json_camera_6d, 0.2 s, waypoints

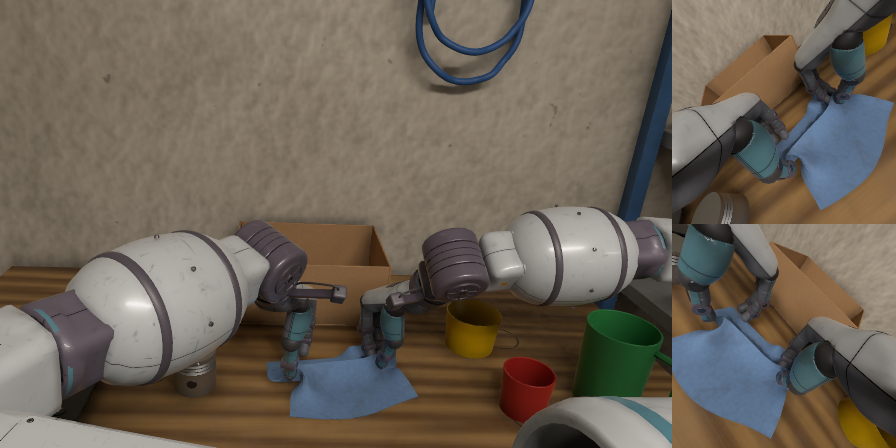R 76 226 939, -7 93 36, -50 -35 79, 0, tips 23 52 152, 30 72 154, 6 69 153. L -67 216 898, -6 93 36, -14 34 -93, 42, tips 21 -27 153, 30 -89 155, 6 -90 154. Camera 1447, 7 -93 -35
{"right": {"position": [0.076, 0.226, 0.939], "rotation": [-0.864, 0.124, -0.487, -0.497, -0.350, 0.794], "gripper": 0.000, "thumb": [0.023, 0.052, 0.152], "index": [0.030, 0.072, 0.154], "middle": [0.006, 0.069, 0.153]}, "left": {"position": [-0.067, 0.216, 0.898], "rotation": [0.989, 0.104, -0.109, -0.139, 0.345, -0.928], "gripper": 0.042, "thumb": [0.021, -0.027, 0.153], "index": [0.030, -0.089, 0.155], "middle": [0.006, -0.090, 0.154]}}

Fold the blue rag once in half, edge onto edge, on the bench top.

{"right": {"position": [0.075, 0.226, 0.939], "rotation": [-0.846, 0.135, -0.515, -0.528, -0.345, 0.776], "gripper": 0.000, "thumb": [0.022, 0.057, 0.149], "index": [0.030, 0.066, 0.152], "middle": [0.006, 0.068, 0.152]}, "left": {"position": [-0.054, 0.218, 0.896], "rotation": [0.975, 0.131, -0.181, -0.216, 0.335, -0.917], "gripper": 0.039, "thumb": [0.021, -0.029, 0.153], "index": [0.030, -0.087, 0.155], "middle": [0.006, -0.087, 0.154]}}
